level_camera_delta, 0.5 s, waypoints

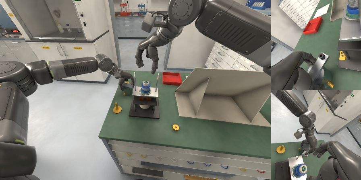R 41 202 368, 0 100 0, -61 0 79, 57, tips 15 11 124, 24 83 125, 7 84 125, -10 40 66, -22 39 59. L -63 410 495, 0 100 0, -82 0 -57, 50, tips 15 -14 124, 24 -80 125, 6 -79 125, -10 -42 56, -22 -42 51. Base. Head 18 37. Camera 462, -2 66 75, 100 2 0

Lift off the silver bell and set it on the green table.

R499570501500500500497t500501500i499498500m500498500r500500501l500500500 L501499500500500500508t500504500i500495500m500495500r500501500l501501500
